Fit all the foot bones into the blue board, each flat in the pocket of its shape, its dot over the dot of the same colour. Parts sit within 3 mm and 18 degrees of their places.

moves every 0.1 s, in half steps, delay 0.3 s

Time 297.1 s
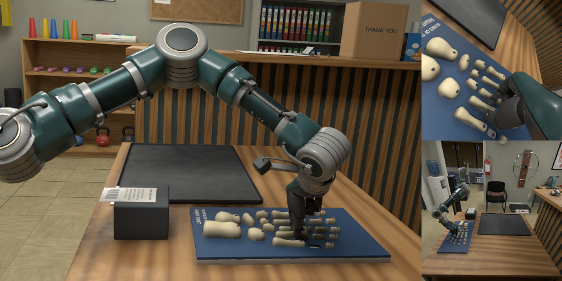C515 R549597438502600501500499600001t515535625i516558626m507545567r490541559l478541554e487513444

Rt500497500i499503500
Rt500498500i499503500
hold
Ri500502500
hold
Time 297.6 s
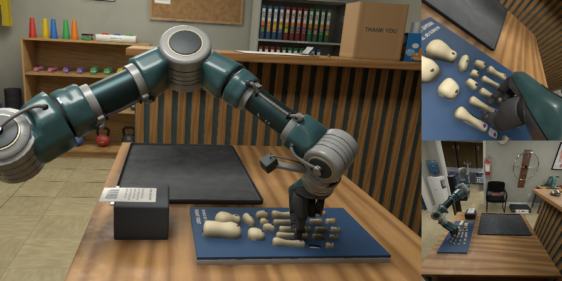C515 R549597438499600500499500600006t514532625i515561626m507545567r490541559l478541554e487513443

R497494499
R497486499
R496474500m500500502r500500502l500500502
R494462500500504500500i500499500r500498503l500498503
R487452505499514498500t501498500i500501500r500498503
R477446512501528497500m499500502r500499503l501499503
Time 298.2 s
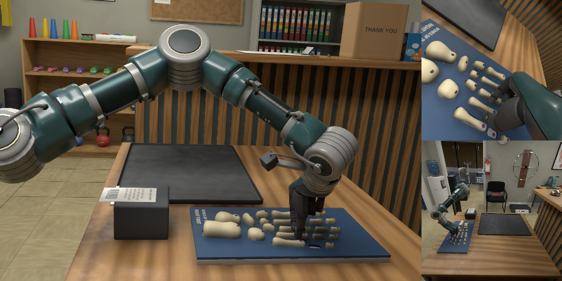C515 R549595438499600500500500600007t514531625i515563626m507545567r490541560l478541554e486512443

R461440520501548497500
R447434528498566496500m500500502r500500502
R438440534498578496500m500500502l500500501e379456579
R433454538498584496500m500500502r500501501l500500501e366478585
R433472538498588496500m500500502r499501501e359506588
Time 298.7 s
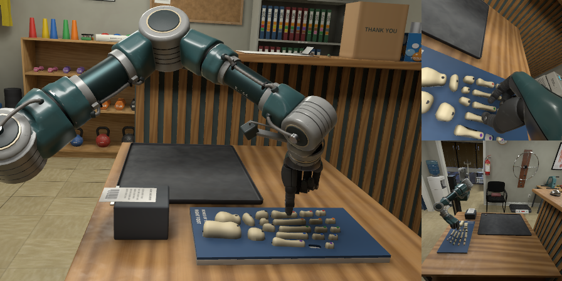C515 R542581442501600500532500595010t515530625i516564626m506544570r491539564l479539558e471502454

R433488538497588497500m500500502e354536587
R434498535497584499500r500500501e359554579
R438500534497580499500e368568564
R444500531496578500500m500499501
R446500531496576500500e393602545
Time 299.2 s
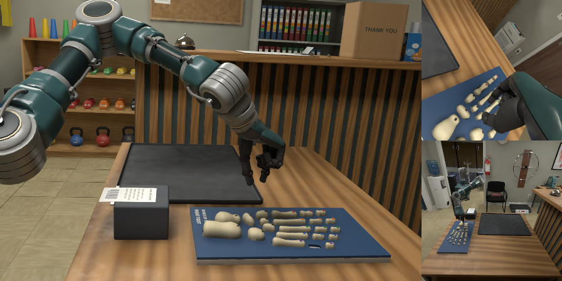C515 R525574452502600497589499545009t515530624i516564626m506544573r490540566l479539559e433504475

R446500531498574501500e417642545
R443498534498578501500e444680538
R439500536497584503500e471690525
R435500537495588504500e505672507
R434500535496590506500e535644496
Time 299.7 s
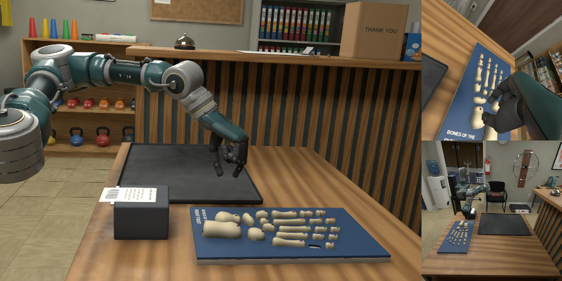C515 R510574461500600493598499478009t515530624i516564626m506543574r490540566l479539559e407536487

R434500533499590507500e553610492
R434500533499590507500e548554496
R434498533500590506500e521488504
R434496535500590506500e496430512
R434494533503590507500e479372513
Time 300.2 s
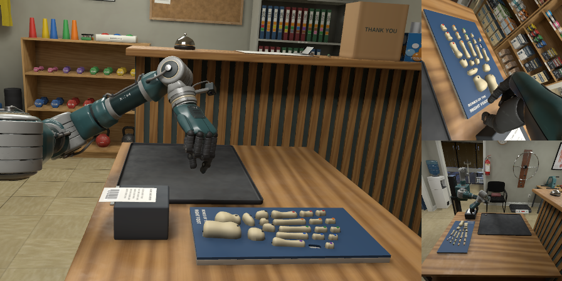C515 R493575470492599494553499415009t515530624i516564626m506543574r490540566l479539559e412569487

R436494533503590507500
R434494533503590507500e490300485
R434498533503588507500e506310467
R432504534502588506500e515356462
R434520533502588506500e517404467
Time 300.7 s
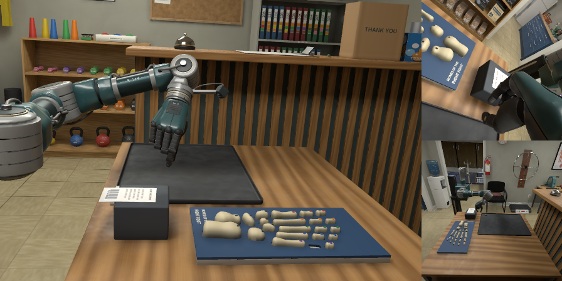C515 R476575480486599504475500403009t515530624i516564626m506543574r490540566l479539559e407536487

R436538533504588505500e514426471
R438552529505584502500e511434469
R447554524505572502500e513448473
R458550519503556503500e517460478
R474544511503536501500e524472484
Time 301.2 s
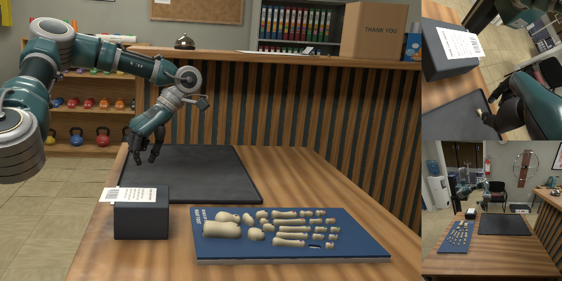C515 R459582489491598516415501447009t515530624i516564626m506543574r490540566l479539559e409509478

R488538503503518501500e527482491
R496530500503508501500e523494499
R499524498e515504505
R499514498e507508506
Re503506503
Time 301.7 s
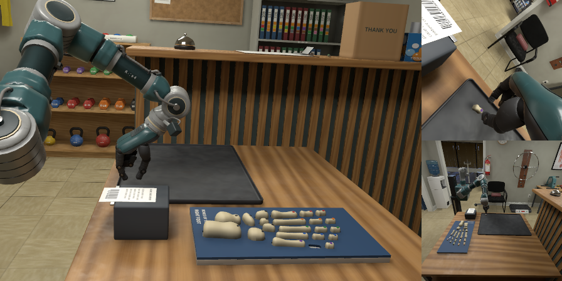C515 R453593493495598520403500474009t515530624i516564626m506543574r490540566l479539559e414502474

hold
hold
hold
hold
R499500498
hold
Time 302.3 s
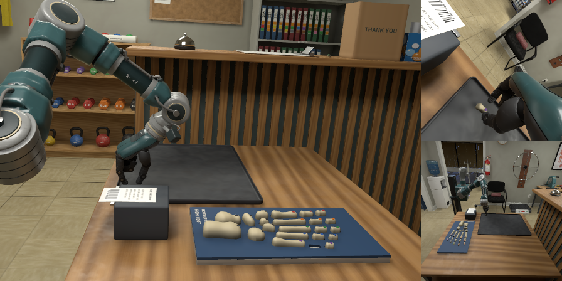C515 R454595493495598520403500474009t515530624i516564626m506543574r490540566l479539559e415503475

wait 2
R497506499499504498500
R498512501501506497500
R498516501502506499500
R497518499t500503500i500496500
R498514496500500500500t499505500i500494500
R499510498t500505500i501493500
Rt500505500i501493500
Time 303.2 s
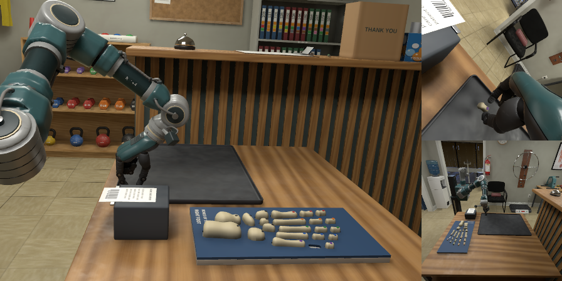C515 R453598493496598521403501478009t515530624i516564626m506543574r490540566l479539559e415504476

Rt500505500i501493500
Rt500502499i500496498
Rt501506498i501493497m500500498r500501498l500500498
Rm500500497r500500497
Rt501509498i501492498m500500497l501500497
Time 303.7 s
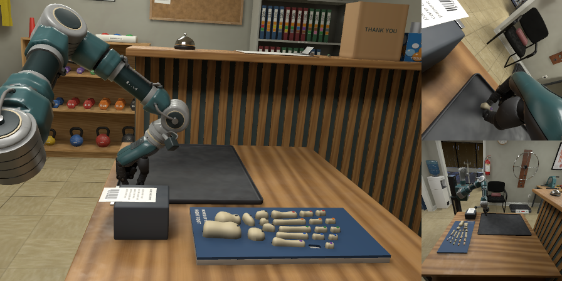C515 R453600493496598521403501477000t515535625i516557627m506543574r490540566l479539559e415505477

R497498497m500500497r500500497
R497490497t500507498m500500497r500500497l501501498
R499480498
R501468497500498500500m500500497r499501498l500501498e500482489
R504458494500494500500e501478487
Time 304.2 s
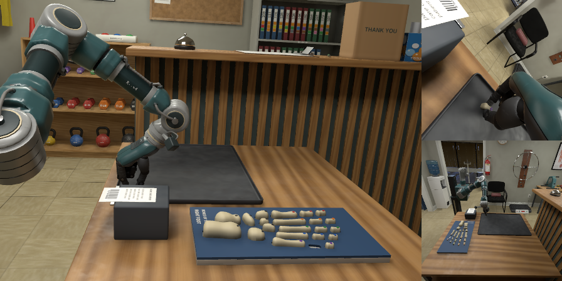C515 R453600493496598521403501477000t515535625i516556626m506543570r490540562l479539556e415505476

R516448487497480499500e506480489
R529442482497462499500e513484490
R547438472495442498500e523488493
R559436463492426497500e525488492
R568436460491418495500e520488492
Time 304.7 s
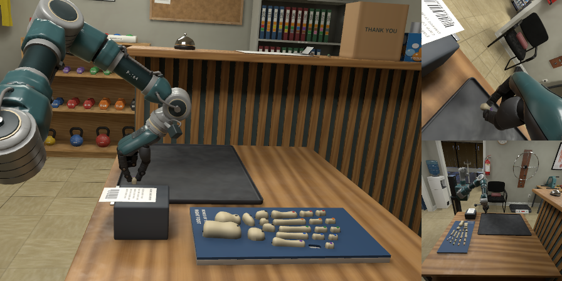C515 R457588491494598519407501463000t514535625i516556626m506544567r490541560l479540554e415500473

R569444457493414494500e513488490
R569466457494412491500e506490493
R569486457494410491500
R569498457496410491500e470518512
R569500457498412490500t502508498m500501499r500501499e457524515
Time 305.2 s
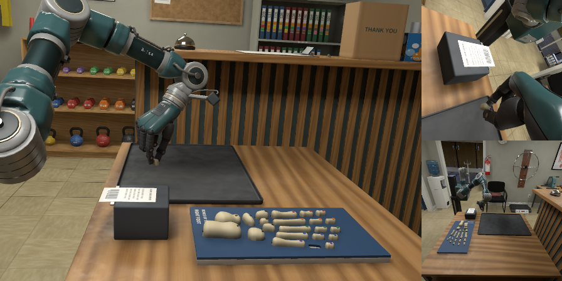C515 R472574482488599508447501415000t514535625i516556626m506544567r490541560l479540554e419496470

R566498456498412490500e450524514
R566498456500410489500e454518508
R566500454502412488500e462506498
R563500457503418490500e480488489
R552498464503432492500e497478482
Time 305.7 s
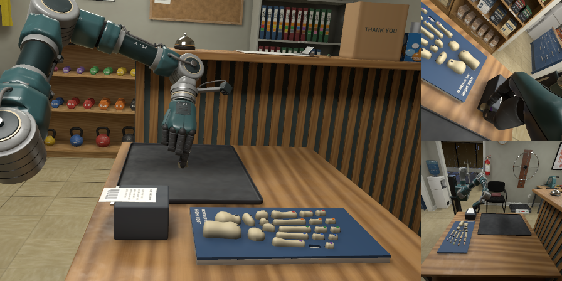C515 R491574471493600499524501403000t515535625i516556626m506544566r490542559l479540554e410499472

R538498472503450492500e505476481
R523500482502470495500e507484486
R510500492501484497500e505492496
Re503500501
hold
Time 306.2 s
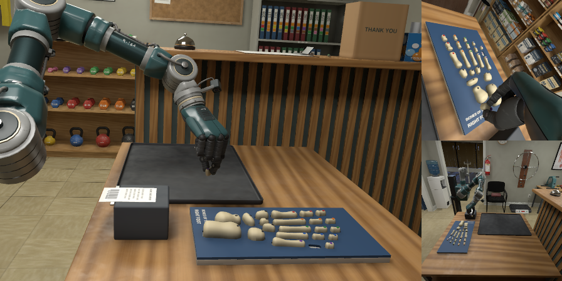C515 R505574462500600500574500433000t515535625i516556626m506545566r490542559l479540554e409494467

hold
R498498496
hold
hold
R501500502500498500500
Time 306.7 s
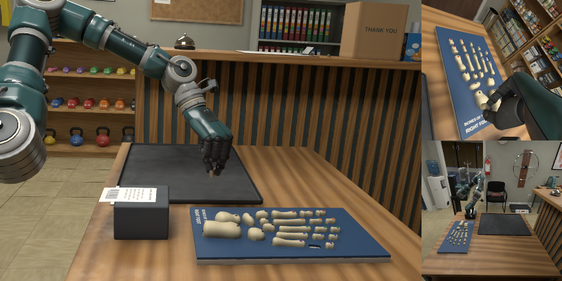C515 R506574462500600500577500437000t515535625i516556626m506545566r490542559l479540554e409493467

R509500507500494500500
R531504524500480500500
R557506544500462500500e550500506
R583512561500444500500e575504509
R600516572498430501500e597504504
R608516569498422501500e614496488
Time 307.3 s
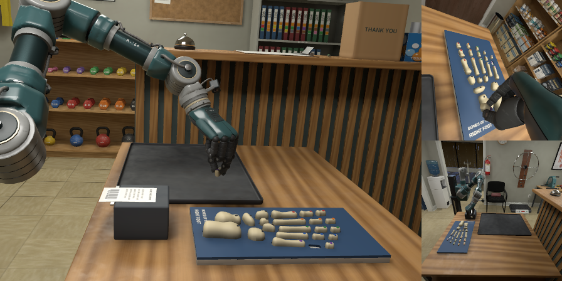C515 R512575467500600500586500448000t515535625i516556626m506545566r490542559l479540554e414493468

R604516559500422500500e626488466
R595516543501424497500e634482441
R587516529501426497500e637484423
R577516514501428497500e636492408
R569516500499430498500e631504402
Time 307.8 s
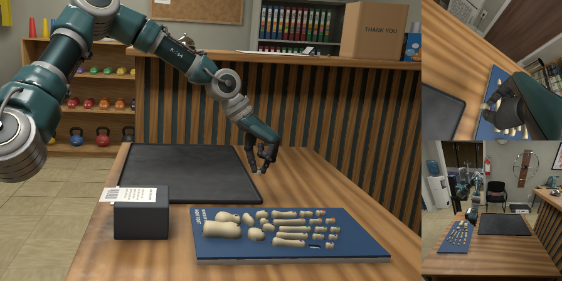C515 R538579484499600498599501511000t515535625i516556626m506545566r490542559l479540554e443491462

R559516485500434500500e617514401
R549512472500438500500e601524407
R540506456502440499500e581526413
R532500442501442497500e565526422
R522498426501446497500e551522434
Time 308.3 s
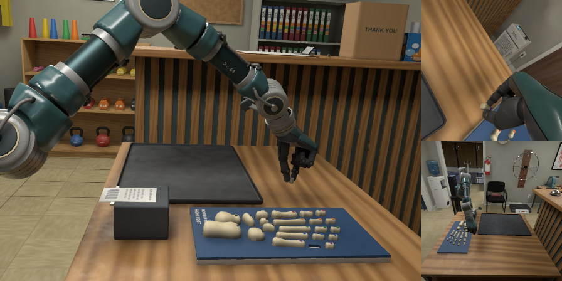C515 R556584483501600497575501566000t515535625i516556626m506545566r490542559l479540554e473492439

R512500413500448500500e539522447
R504498399500450500500e528518463
R497498385499454498500e520516479
R488498373499458498500e513514490
R480502370500462500500e516520496
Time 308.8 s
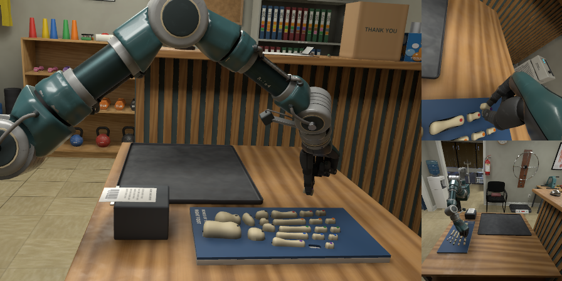C515 R562584463503600498536500593000t515535625i516556626m506545566r490542559l479540554e484496423

R479514383498470501500e519528505
R481526406498478501500e523536514
R487534442498488501500e523540521
R493534473e520538522
R494530491e516532517
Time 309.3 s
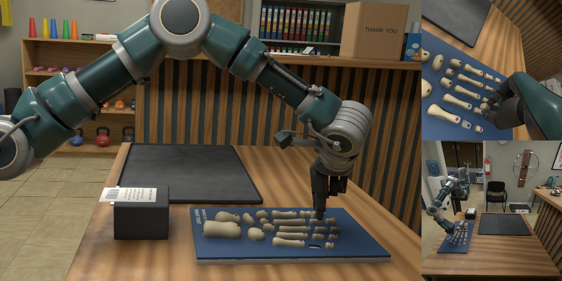C515 R559587434505600500506500600000t515535625i516556626m506545566r490542559l479540554e488500422

R497522497e512524513
R497512499e509518507
hold
hold
R497508503500496500500
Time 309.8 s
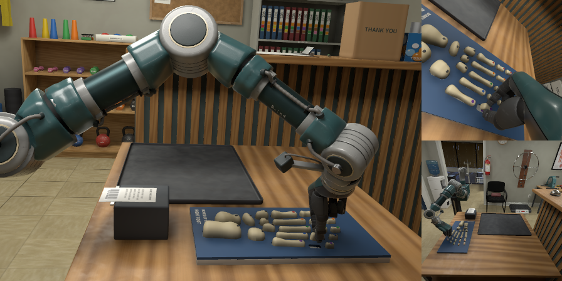C515 R558594430504600499504500600000t515535625i516556626m506545566r490542559l479540554e490506427

R498516505500494500500e511522506
R497518503e512526513
R498514501e509522511
R500506500e508520510
R502500499t500506498i501494498e507520508
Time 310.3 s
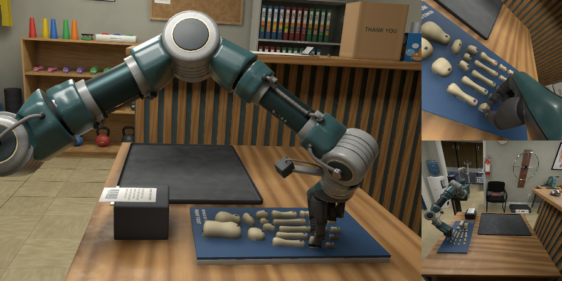C515 R558596431504600499502500600000t515535625i516556626m506545566r490542559l479540554e491508428

R502502499t500502500i500498500e506518509
Rt500499500i500501500e506518509
R497504499t500499500i500502500
Rt500499500i500503500e506516509
Rt500498500i499504500
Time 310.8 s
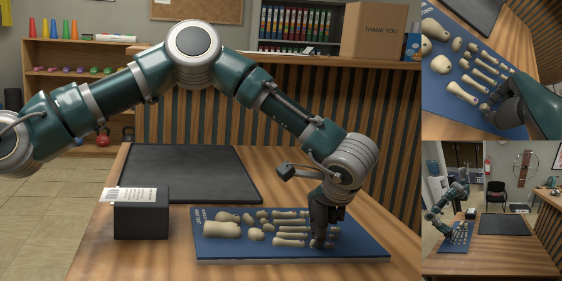C515 R558597431504600500502500600002t515533625i516556627m506545566r490542559l479540554e492511431

Rt500496500i499508500m500500501r500500501l500500501
Rt500497499i499508499m500498504r500498503l500500502
R497502499m500499504r500499505
Ri499505500m500499504r500499505l500500502
Rt500501500m500500505r500500504l500499504
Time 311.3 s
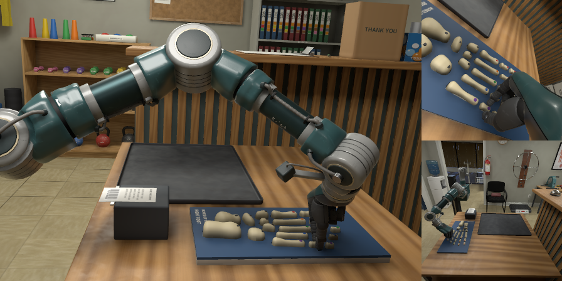C515 R558597431504600500502500600006t515531625i516560625m507544567r490541560l478540555e492512432

Rt500503500i500501500r500500502
Rt501506499i501497499m500501500r500501498l501500500
Rm500500497r500500497l501500497
Rr500500497
R497492499m500500497r500500497l500500498
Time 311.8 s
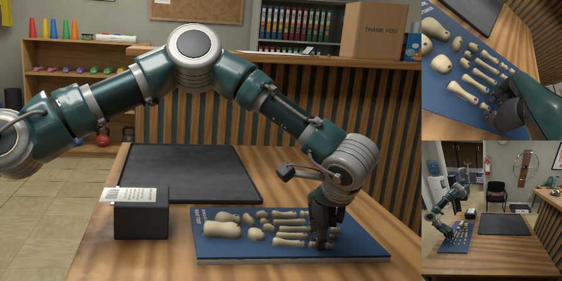C515 R558597431504600499502500600006t515532624i516563624m507543573r490540565l478539559e492512432

R496482502m500500497r500500497l500501498
R494468500m500500497r500501498l500501498
R489456500i500499500m500500498r500501498l500501498
R470438501t499496502i499502502m499500506r500500506l500499505
R448420506t500497501i499504501r500499506
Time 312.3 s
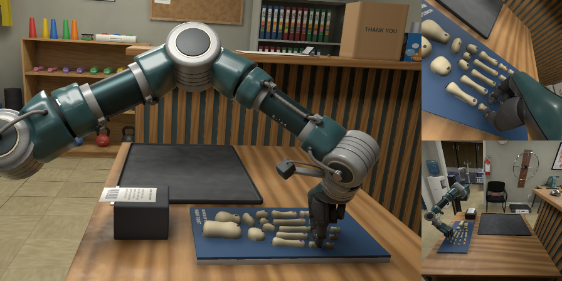C515 R558594431504600500502500600001t516536623i516560624m507543568r490540561l479540555e491511433

R436394507t500493501i499508501
R436380507502498499500t500485501i499515501e435434520
R454408504t500479500i500519500e452454509
R474452500t500482500i500515500e478480500
R493486499
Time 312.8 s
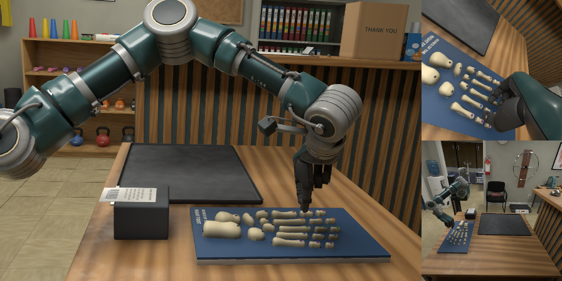C515 R546572432505600500502500600014t515528625i515569626m506543574r490540566l478539559e477496439

hold
hold
hold
hold
hold
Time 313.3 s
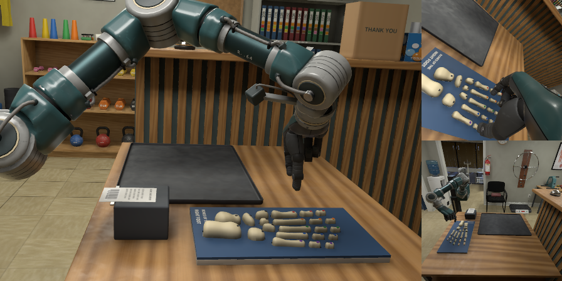C515 R543565432505600500501500600039t515510625i515584626m506543574r490540566l478539560e474493440

hold
hold
hold
hold
hold
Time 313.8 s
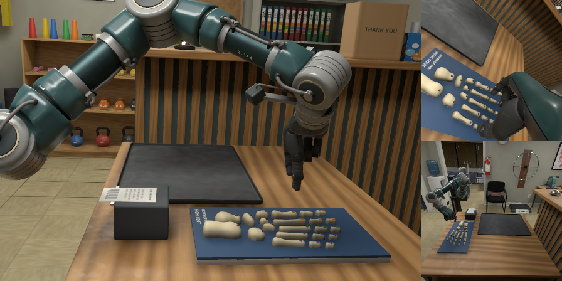C515 R543565432505600500501500600039t515509625i515584626m506543574r490540566l478539560e474493440

hold
hold
hold
hold
hold
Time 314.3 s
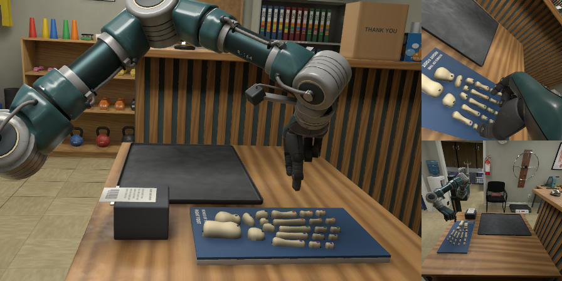C515 R543565432505600500501500600039t515509625i515584626m506543574r490540566l478539560e474493440

done
